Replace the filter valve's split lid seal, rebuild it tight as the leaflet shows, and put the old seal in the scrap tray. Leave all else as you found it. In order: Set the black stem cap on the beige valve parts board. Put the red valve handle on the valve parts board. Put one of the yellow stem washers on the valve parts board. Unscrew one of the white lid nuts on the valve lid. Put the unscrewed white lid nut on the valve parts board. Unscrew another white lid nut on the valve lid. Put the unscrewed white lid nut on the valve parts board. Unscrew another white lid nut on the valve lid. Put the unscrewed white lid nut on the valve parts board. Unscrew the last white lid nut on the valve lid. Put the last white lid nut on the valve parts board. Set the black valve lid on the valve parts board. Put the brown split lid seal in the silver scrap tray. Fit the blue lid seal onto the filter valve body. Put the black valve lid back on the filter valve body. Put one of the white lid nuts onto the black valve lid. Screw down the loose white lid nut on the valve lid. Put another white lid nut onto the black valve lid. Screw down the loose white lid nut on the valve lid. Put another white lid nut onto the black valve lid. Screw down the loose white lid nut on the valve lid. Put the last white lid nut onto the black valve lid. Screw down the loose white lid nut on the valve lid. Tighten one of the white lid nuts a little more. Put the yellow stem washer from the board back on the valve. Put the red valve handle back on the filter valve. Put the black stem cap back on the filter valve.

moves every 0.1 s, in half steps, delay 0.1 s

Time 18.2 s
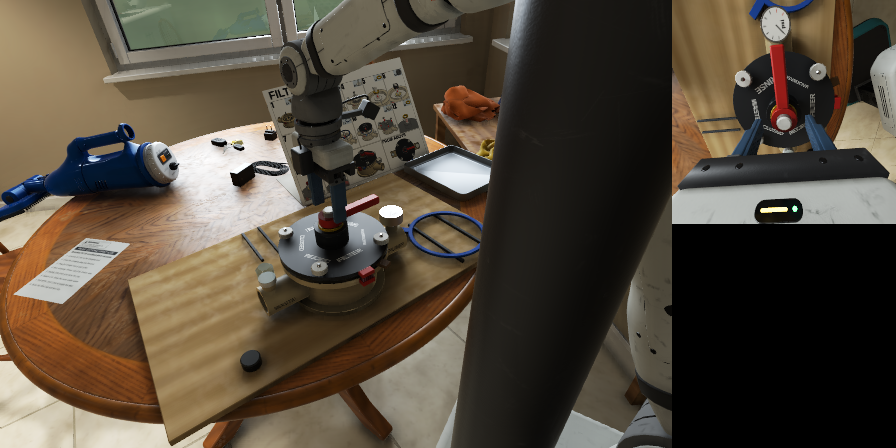C535 R488590384500600500554500416060e543500317

R500518500
hold
hold
R500500500500500500468
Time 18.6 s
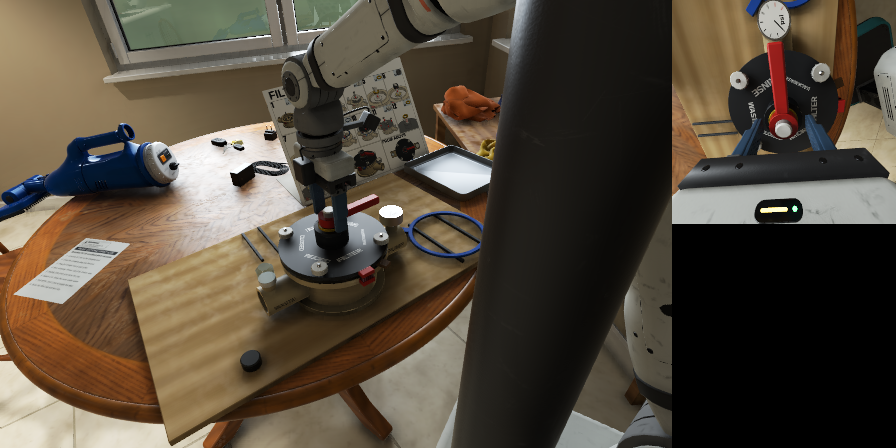C535 R488593384500600500554500416060e542500318

hold
hold
hold
hold
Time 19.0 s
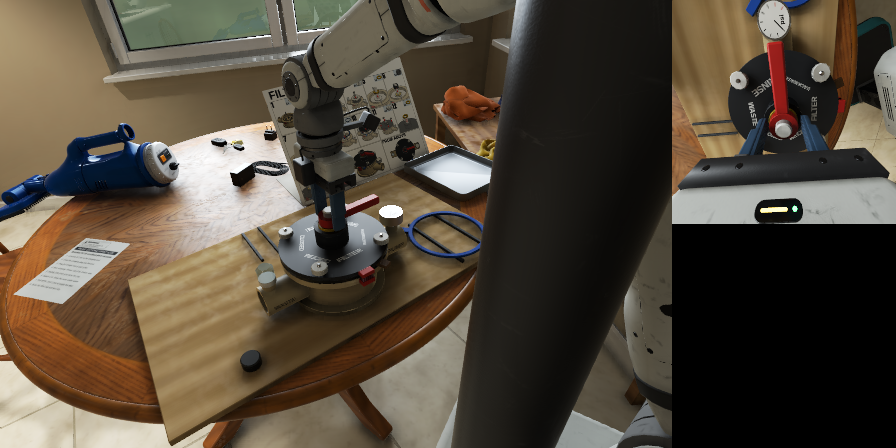C535 R488593384500600500554500416040e542500318

hold
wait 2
R500492500
R500484500
R500472500
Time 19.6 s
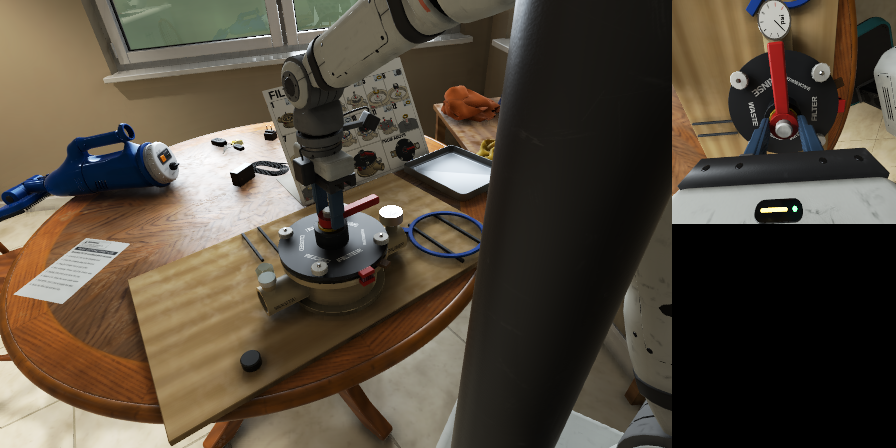C535 R488592384500600500554500416038e543500318

R500458500
R501438502
R503424510
R507444542
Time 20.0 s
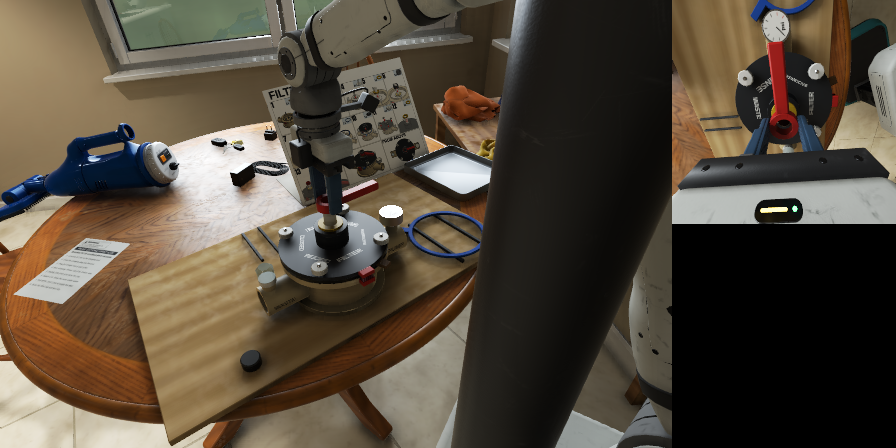C535 R488581384500600500554500416038e545498315

R512478577
R516514593
R517534591
R514550585
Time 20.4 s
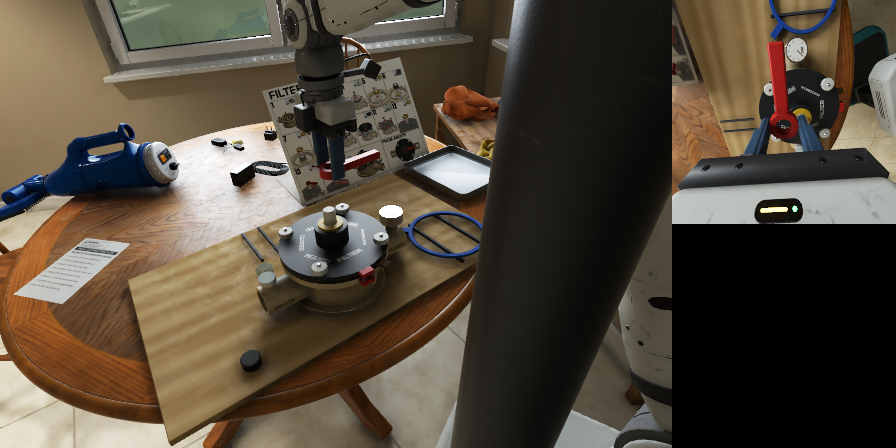C535 R491579403500600499554499416038e541504327

R514562581
R512570573
R512574564
R510582556
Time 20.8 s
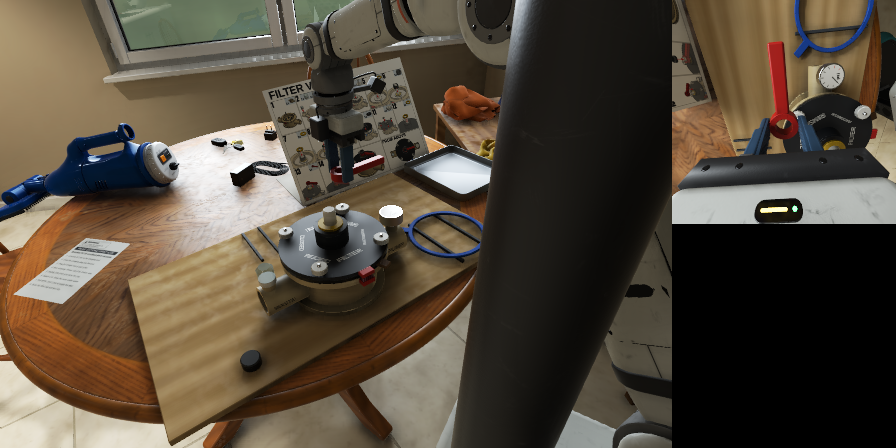C535 R493592417500600499554499416038e538514341

R508588548
R506592537
R506592528
R504588516
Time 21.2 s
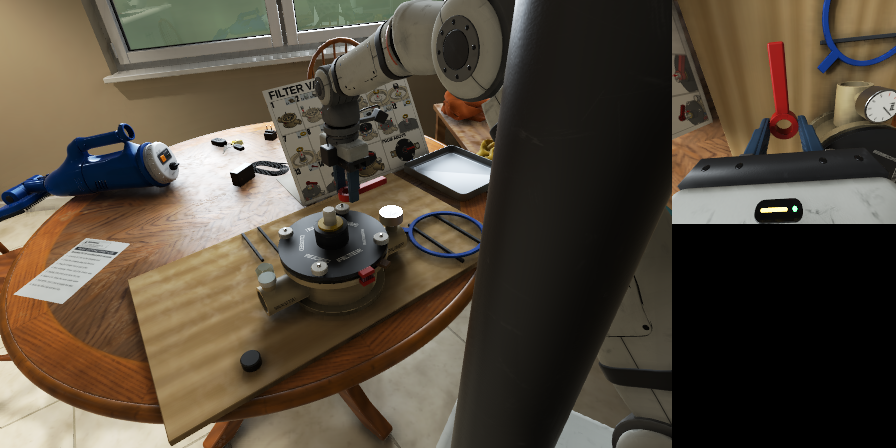C535 R495614428500600499554499416038e535524351

R502578508
R501556502
R502536499
R501518497
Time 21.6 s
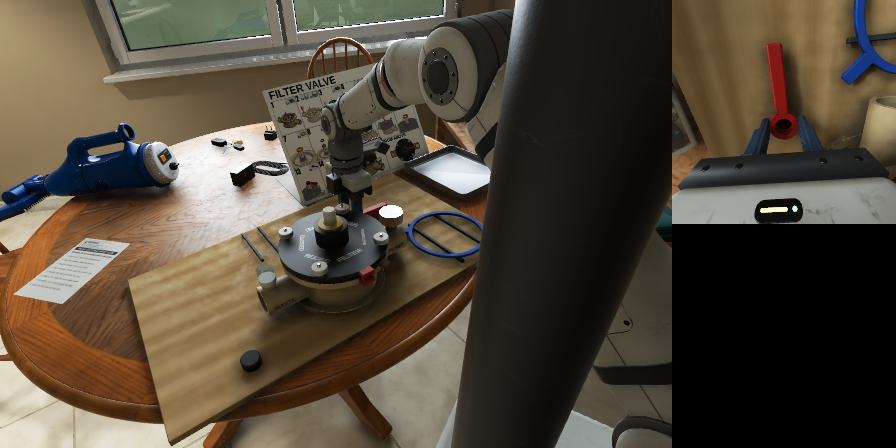C535 R495626429500600500554500416039e534529355

hold
hold
R500504500501502502515
R500504500501502502512
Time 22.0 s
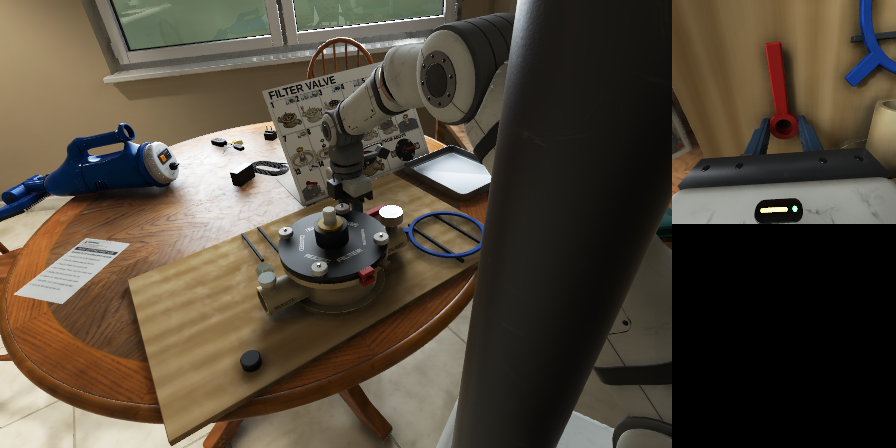C535 R495627429500600501554500416038e534529355

hold
hold
hold
hold
